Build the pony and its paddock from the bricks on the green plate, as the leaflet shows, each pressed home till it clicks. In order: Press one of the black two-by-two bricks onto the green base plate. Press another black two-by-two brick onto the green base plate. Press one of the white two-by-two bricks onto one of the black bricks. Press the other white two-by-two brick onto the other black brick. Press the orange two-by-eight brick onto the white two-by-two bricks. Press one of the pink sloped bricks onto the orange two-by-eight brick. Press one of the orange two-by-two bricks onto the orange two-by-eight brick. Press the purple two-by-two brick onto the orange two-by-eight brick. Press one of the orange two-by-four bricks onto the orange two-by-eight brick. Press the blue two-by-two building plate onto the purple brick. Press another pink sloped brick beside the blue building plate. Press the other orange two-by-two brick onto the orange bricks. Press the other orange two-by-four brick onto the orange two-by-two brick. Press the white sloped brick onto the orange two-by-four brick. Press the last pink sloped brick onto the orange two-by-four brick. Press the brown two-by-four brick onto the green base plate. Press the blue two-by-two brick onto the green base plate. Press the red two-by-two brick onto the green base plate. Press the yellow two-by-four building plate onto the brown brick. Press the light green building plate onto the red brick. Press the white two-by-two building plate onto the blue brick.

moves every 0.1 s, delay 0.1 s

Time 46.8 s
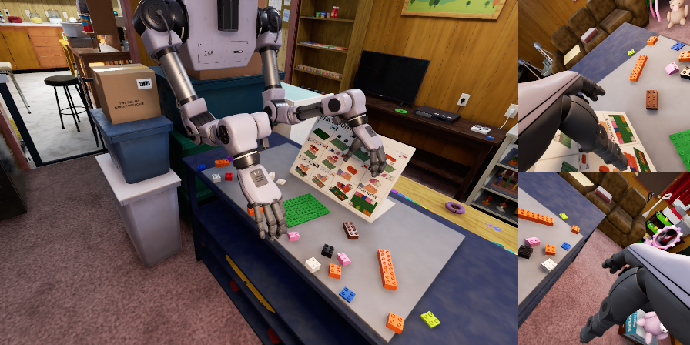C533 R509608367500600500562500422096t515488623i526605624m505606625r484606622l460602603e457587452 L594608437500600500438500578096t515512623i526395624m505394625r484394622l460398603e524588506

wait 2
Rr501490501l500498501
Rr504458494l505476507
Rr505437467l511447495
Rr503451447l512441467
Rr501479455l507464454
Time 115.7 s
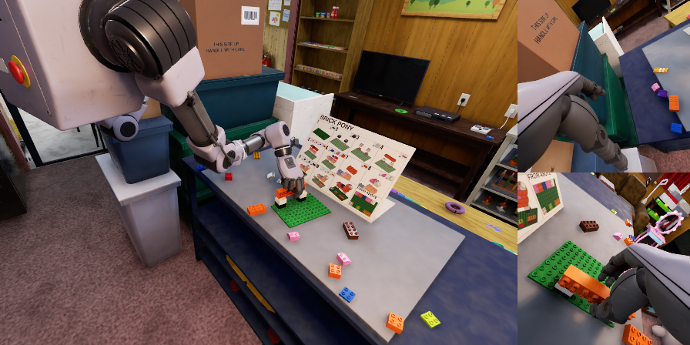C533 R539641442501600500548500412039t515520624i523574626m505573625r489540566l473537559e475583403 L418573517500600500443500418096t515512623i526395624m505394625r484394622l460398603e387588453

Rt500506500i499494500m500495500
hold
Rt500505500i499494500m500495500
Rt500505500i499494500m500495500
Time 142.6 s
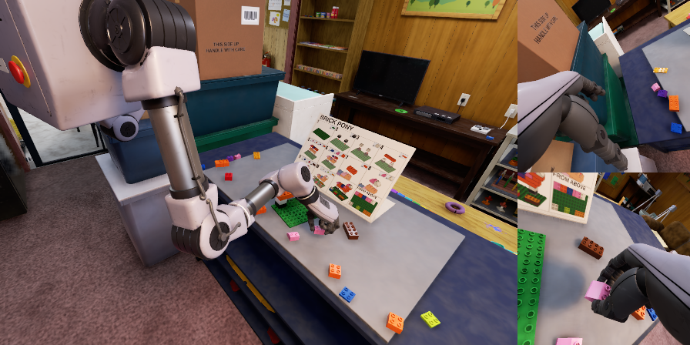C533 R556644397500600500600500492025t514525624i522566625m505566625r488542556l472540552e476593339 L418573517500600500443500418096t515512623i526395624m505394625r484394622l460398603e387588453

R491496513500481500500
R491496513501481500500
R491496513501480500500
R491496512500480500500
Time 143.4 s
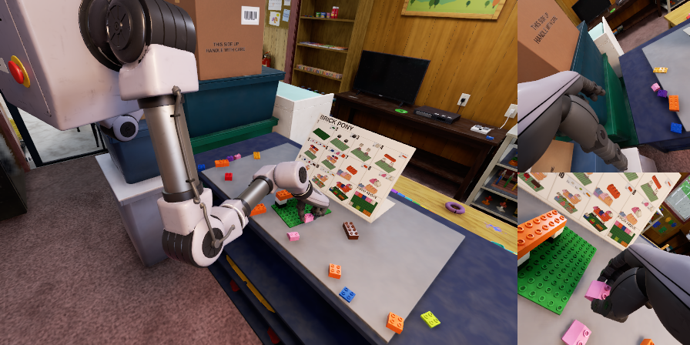C533 R548641408500600499588500547025t515526624i522566626m505566625r488543556l472541551e474592334 L418573517500600500443500418096t515512623i526395624m505394625r484394622l460398603e387588453

R491496512501480500500
R491496512500480500500t504535486i498480493
R491496513500481500500
R490496513500481501500
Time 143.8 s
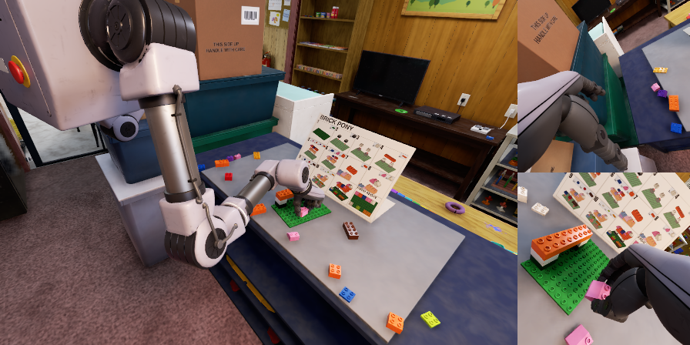C533 R544639413501600500571500571025t515526624i522566626m505566625r488543556l472541551e475592333 L418573517500600500443500418096t515512623i526395624m505394625r484394622l460398603e387588453

R491496513500480501500
R492496512500480500500
R491496513501481500500
R490496513501481500500
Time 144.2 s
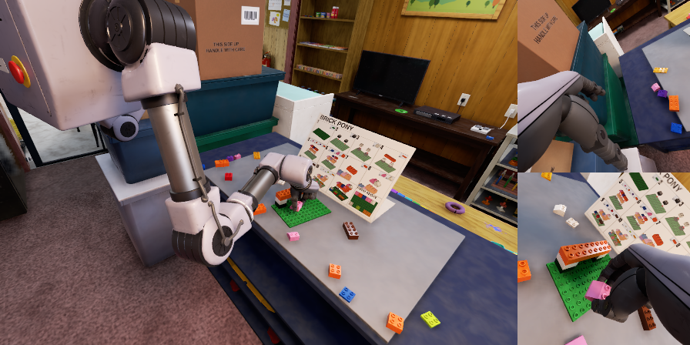C533 R540638419501600499548500588025t515526624i522566626m505566625r488543556l472541551e478591334 L418573517500600500443500418096t515512623i526395624m505394625r484394622l460398603e387588453

R491495513500480501500
R492495512500480501500
R492496512500481500500
R491496513500481500500
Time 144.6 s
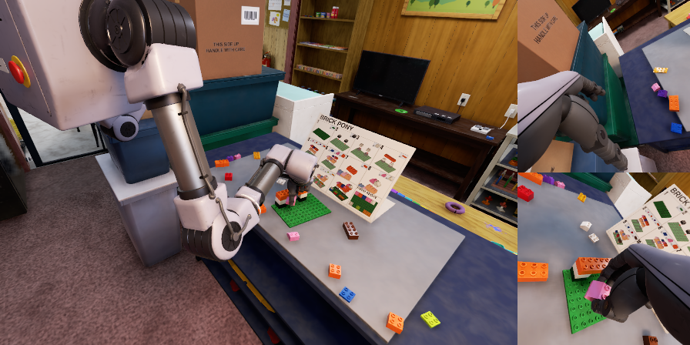C533 R536636424500600500520500598025t515526624i522566626m505566625r488543556l472541551e482591336 L418573517500600500443500418096t515512623i526395624m505394625r484394622l460398603e387588453

R490496513500481501500
R491496513500480501500
R491496513500480500500
R491496513500481500500
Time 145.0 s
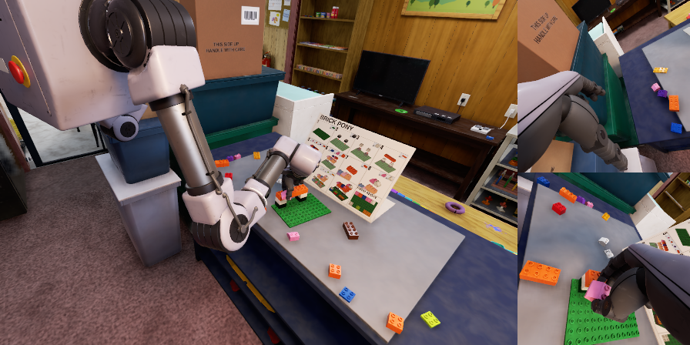C533 R532634429500600500492500600025t515526624i522566626m505566625r488543556l472541551e485591342 L418573517500600500443500418096t515512623i526395624m505394625r484394622l460398603e387588453

R491496513500481500500
R491497512500481501500
R492498511500483501500
R494501508500487500500
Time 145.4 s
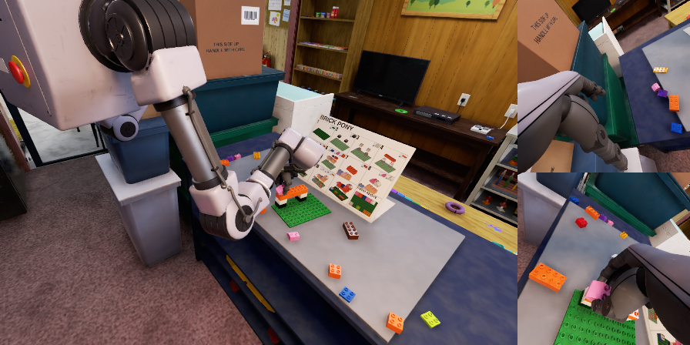C533 R528633434500600500465500594025t515526624i522566626m505566625r488543556l472541551e488592350 L418573517500600500443500418096t515512623i526395624m505394625r484394622l460398603e387588453

R496504506500492500500
R497507503500495500500
R499505501
hold
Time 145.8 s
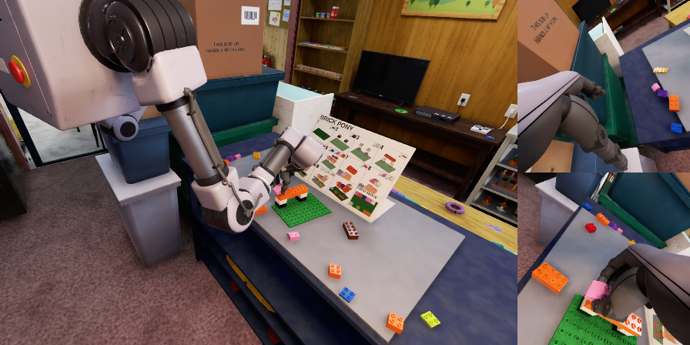C533 R526635437500600500454500589025t515526624i522566626m505566625r488543556l472541551e488592356 L418573517500600500443500418096t515512623i526395624m505394625r484394622l460398603e387588453

hold
R501503500500499500500
R501506500
R501506500
R500504500
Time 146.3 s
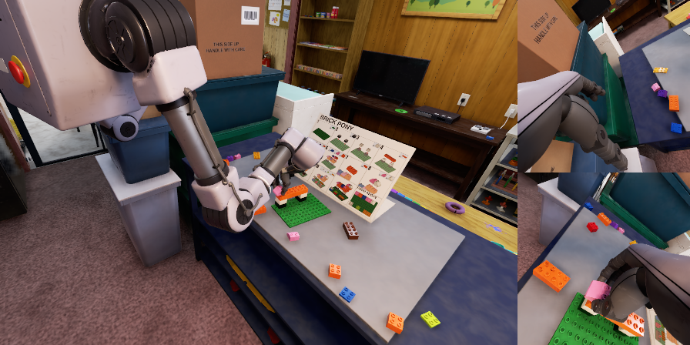C533 R527636437500600500453500588025t515526624i522566626m505566625r488543556l472541551e488592356 L418573517500600500443500418096t515512623i526395624m505394625r484394622l460398603e387588453

hold
R500501501
R499502500
R498502499
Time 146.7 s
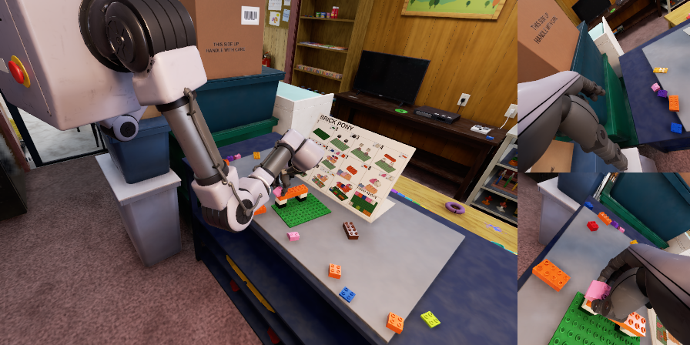C533 R527637437500600500453500588025t515526624i522566626m505566625r488543556l472541551e487592357 L418573517500600500443500418096t515512623i526395624m505394625r484394622l460398603e387588453

R499502498
R500502497
R502501499
R501501501
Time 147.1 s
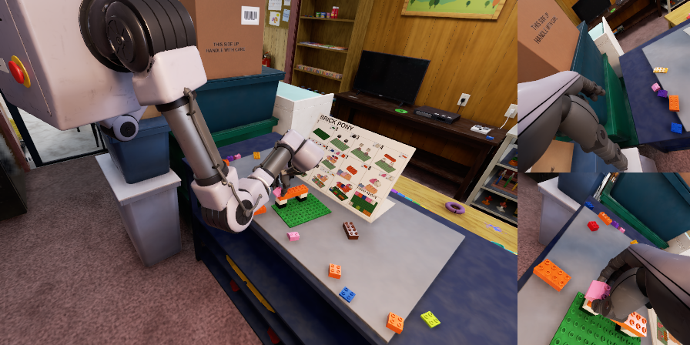C533 R527637436500600500453500588025t515526624i522566626m505566625r488543556l472541551e487592356 L418573517500600500443500418096t515512623i526395624m505394625r484394622l460398603e387588453

hold
R499501501500500501500
R499503500498500503500
R500506500497500505500
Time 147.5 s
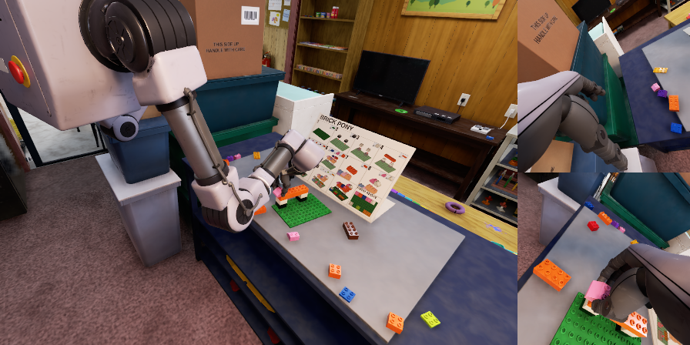C533 R527638436499600500453500588025t515526624i522566626m505566625r488543556l472541551e488592357 L418573517500600500443500418096t515512623i526395624m505394625r484394622l460398603e387588453

R500507500
R499507498
hold
hold
R500504499t502519495i499490497m500491497
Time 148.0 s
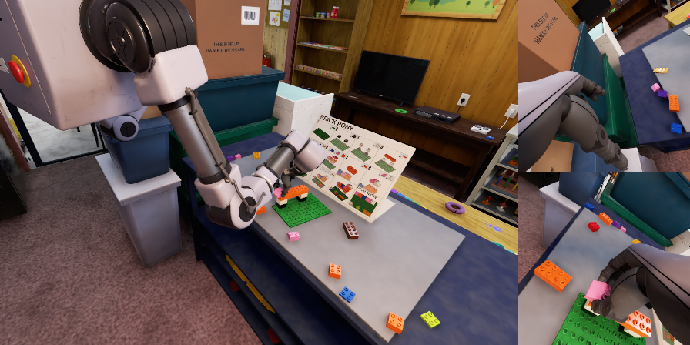C533 R527638437496600498453500588025t515525624i522566625m505565624r488543556l472541551e489592358 L418573517500600500443500418096t515512623i526395624m505394625r484394622l460398603e387588453

R500501500t500499500i500499500m500499500
R500501500500500500500i500501500m500501500
R501500500
Rt500501500i500501500m500501500
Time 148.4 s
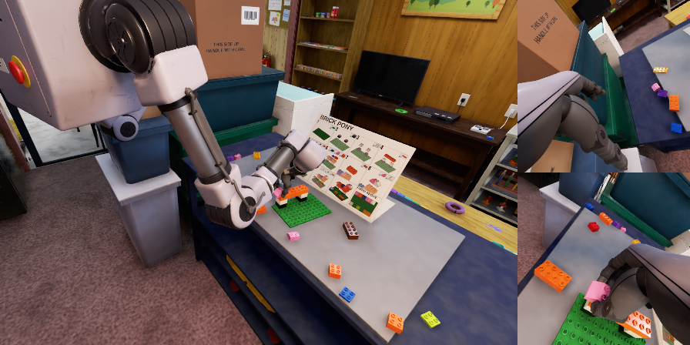C533 R527638437496600498453500588029t515523624i522567626m505567625r488543556l472541551e489592358 L418573517500600500443500418096t515512623i526395624m505394625r484394622l460398603e387589453

R500498500t500500499i500501500m500501500
R500493500t500496500i500505500m500505500
R501487498t500493500i501508500m500509500r500498505l500499504
R504478493500498500500t500492500i501510500m500511500r500499505
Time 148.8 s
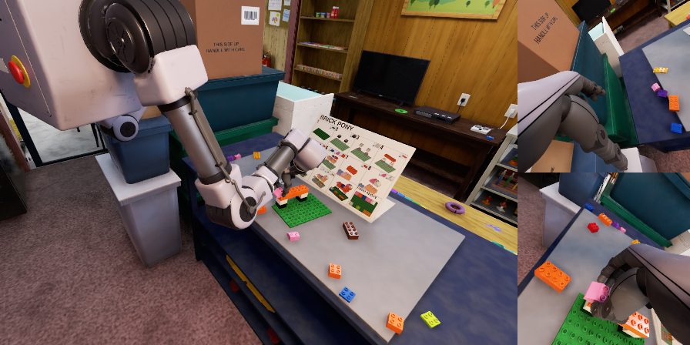C533 R527636437496600498453500588035t515521624i523571626m505571625r488543556l472540551e489592358 L418573517500600500443500418096t515512623i526395624m505394625r484394622l460398603e387588453

R507473485500495500500t500492500i501510500m500511500r500499505l500499504
R514477471500490500500t500493500i501508500r500499505l500499504
R519487459500486500500t500496500r500499505l500499504
R522499452500484500500l500499503
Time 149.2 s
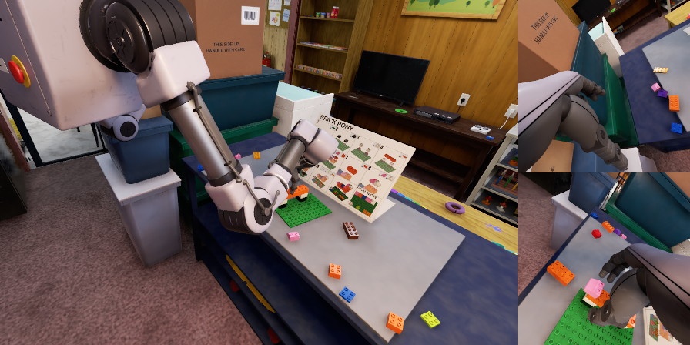C533 R531627428497600497444500583057t515511624i524583626m505583625r489540564l473539557e497588350 L418573518500600500443500418096t515512623i526395624m505394625r484394622l460398603e387588453

R523507452501484500500l500499502
R523513453501484500500
R523516452500484499500
R522517454500485499500
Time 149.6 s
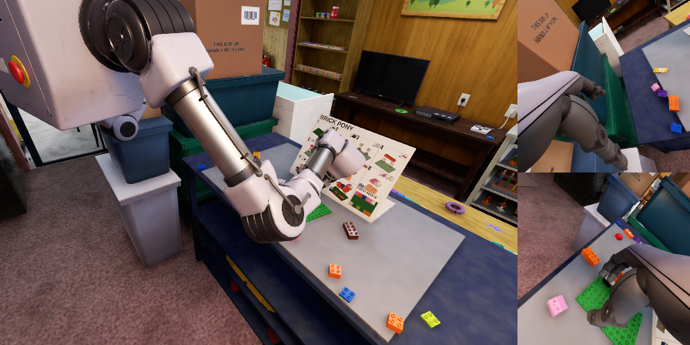C533 R542630407498600498426500567058t515510624i524584626m505583625r489540566l473538559e510577335 L418573517500600500443500418096t515512623i526395624m505394625r484394622l460398603e387588453

R521517454501485500500
R522517453501484500500
R522517453500484499500
R522517453500484499500
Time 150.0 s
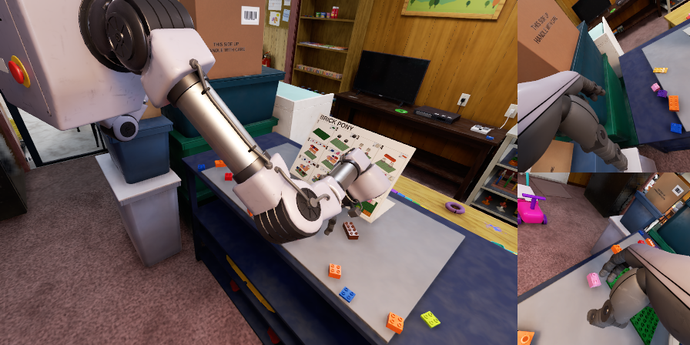C533 R551637388499600499413499549058t515510624i524584626m505583625r489540566l473538559e515571330 L418573517500600500443500418096t515512623i526395624m505394625r484394622l460398603e387588453

R522516455500484499500
R519514461500486499500
R515511468500489500500
R510508478500492500500
